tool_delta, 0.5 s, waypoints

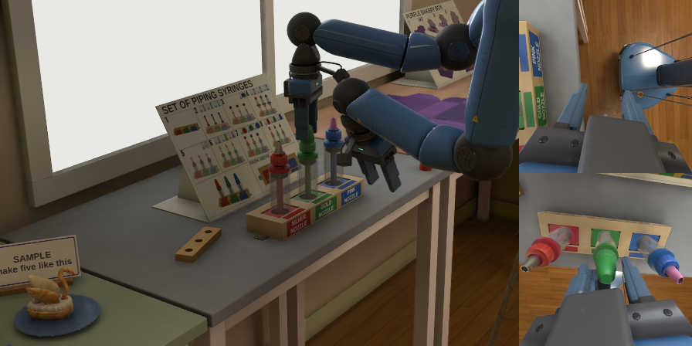R 88 501 1729, 0 100 0, 36 0 93, 48. L 246 589 1634, 34 90 27, 63 0 -78, 53. Base. Camera 1554, -1 33 95, 100 3 0

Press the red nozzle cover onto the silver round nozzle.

R502509472500500500506 L531504521500500500500 B500500500
